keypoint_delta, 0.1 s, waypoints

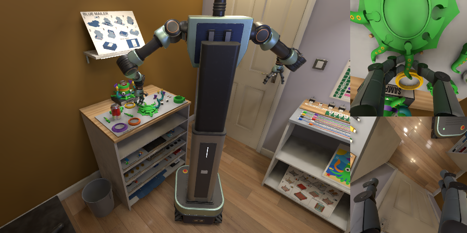R 834 547 1403, 0 100 0, -100 0 5, 126, tips 0 -75 146, 12 74 147, -12 74 147. L -297 712 1301, -13 99 6, -46 0 -89, 13, tips 0 15 145, 12 -14 147, -12 -15 147. Base. Camera 1625, 1 54 84, 100 -1 0

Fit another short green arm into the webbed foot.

R500500500500500500500500500 L502503499505500512494499490t500482492i500516494m500514494
